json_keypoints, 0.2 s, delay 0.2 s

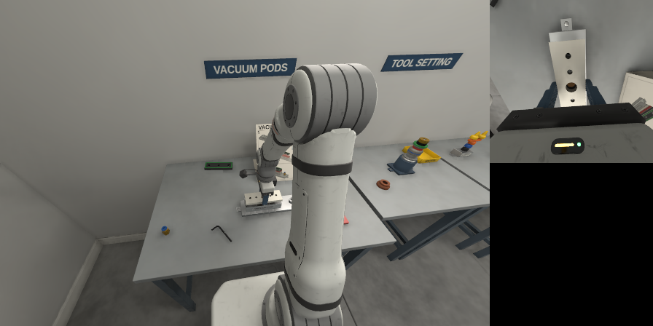R 455 -9 79, 0 0 -100, 100 -1 0, 53. Base. Camera 7 138 691, 74 -11 -67, -15 -99 0
{"arm": {"points": [455.3, -8.9, 199.1, 418.5, -8.7, 79.2, 491.6, -9.3, 79.0]}, "base": [0.0, 0.0, 0.000]}

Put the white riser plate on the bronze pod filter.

{"arm": {"points": [455.4, -8.8, 189.9, 423.3, -8.7, 70.0, 487.0, -9.1, 69.9]}, "base": [0.0, 0.0, 0.001]}
